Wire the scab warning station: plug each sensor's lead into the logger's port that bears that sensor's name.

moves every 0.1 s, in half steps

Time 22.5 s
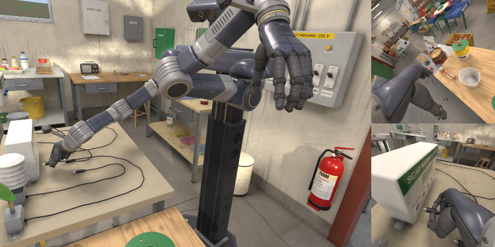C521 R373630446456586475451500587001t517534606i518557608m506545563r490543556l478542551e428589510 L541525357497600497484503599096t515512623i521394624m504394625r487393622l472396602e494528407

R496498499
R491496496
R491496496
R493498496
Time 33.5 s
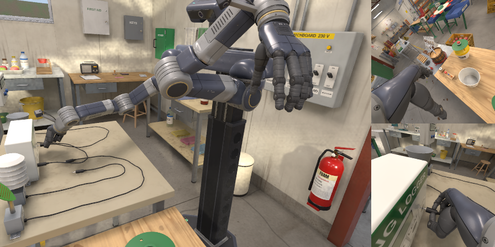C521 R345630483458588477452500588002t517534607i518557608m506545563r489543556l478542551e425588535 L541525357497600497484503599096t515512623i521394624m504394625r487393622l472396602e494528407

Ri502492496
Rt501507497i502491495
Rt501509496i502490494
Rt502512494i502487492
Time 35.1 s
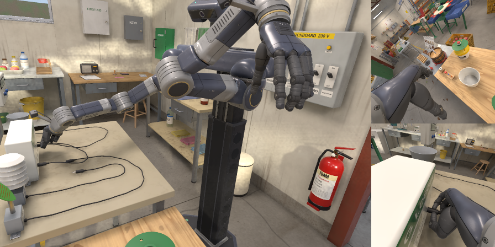C521 R343630481458588478453500588000t514536605i518557608m506545563r490543556l478542551e423586531 L542524358497600497484503599096t515512623i521394624m504394625r487393622l472396602e494528408

R502498499
R504498501
hold
hold
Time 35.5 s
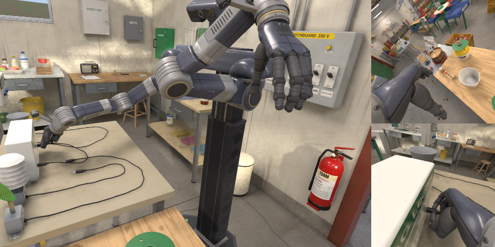C521 R343630481458588477452500588001t516535606i519557608m506545563r490543556l478542551e424586532 L541525357497600497484503599096t515512623i521394624m504394625r487393622l472396602e494528407

Rt504518489i504482488
Rt501507497i501493497
Rt500499500i500501500
Rt500498500i500502500
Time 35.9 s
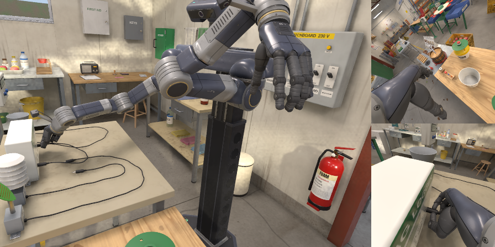C521 R343629481458588477452500588001t516535606i518558608m506545563r490543556l478542551e424586532 L542524357497600497484503599096t515512623i521394624m504394625r487393622l472396602e494528407

Rt500496501i500503500
Rt500495501i500503500
Rt501492500i499508499m500499505r500498503l501498503
Rt501496499m500499506r500499503l500499503
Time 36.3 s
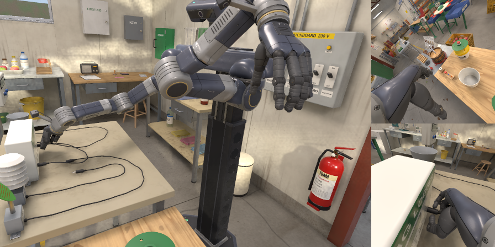C521 R343630481458588477452500588012t516527607i518564608m506544565r490542558l478541552e424586532 L541525357497600497484503599096t515512623i521394624m504394625r487393622l472396602e494528407

Rm500500506r500498506l501498505
Rt501501500i500501500m500500506r500499504l500499503
R503494503m500500505r500500502l500500502
R509478504m500499504r500500502l500500502
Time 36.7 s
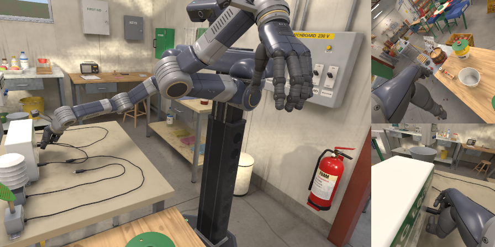C521 R343629481458588477452500588013t517527606i518567607m506544572r490541562l478540556e424586533 L541525357497600497484503599096t515512623i521394624m504394625r487393622l472396602e494528407

R518464504r500500502
R538468494500496500500m500500501e500500515
R560482484499492502500r500500502l501500502e509510518
R582496474499490502500e519524516
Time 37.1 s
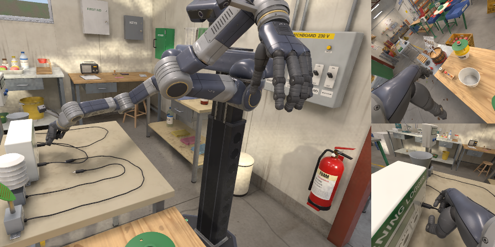C521 R353623479458587475449500586012t517527606i518567607m506544574r490541565l478540558e425587536 L541524357497600497484503599096t515512623i521394624m504394625r487393622l472396602e494528407

R595502468499488502500e524530512
R598506465499486502500r500499501l500499501e525530508
R596510466498486501500e524528504
R583524471500488500500
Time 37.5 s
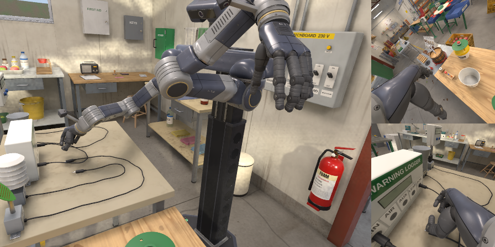C521 R373625471460586470440500580012t517527606i518567607m506544574r490540566l478539560e430594539 L541525357497600497484503599096t515512623i521394624m504394625r487393622l472396602e494528407

R567536478501490502500
R546534486
R529526492500496500500
R515516496
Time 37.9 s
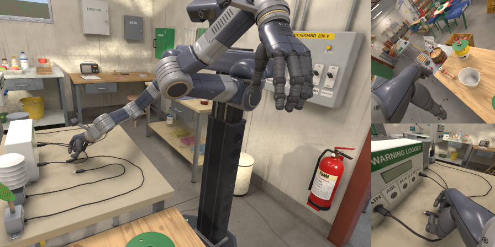C521 R382632468460586468437500578012t517527606i518567607m506544574r490540566l478539560e435599539 L541525357497600497484503599096t515512623i521394624m504394625r487393622l472396602e494528407

R508510498
R504504501
R504502501
hold
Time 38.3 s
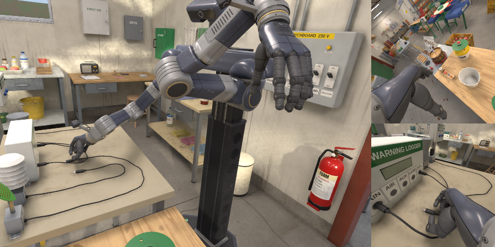C521 R383633468460586468437500578012t517527606i518567607m506544574r490540566l478539560e436600539 L541525357497600497484503599096t515512623i521394624m504394625r487393622l472396602e494528407

hold
hold
R493514504e499496502
R485528506e501500504
R487528506e502504501
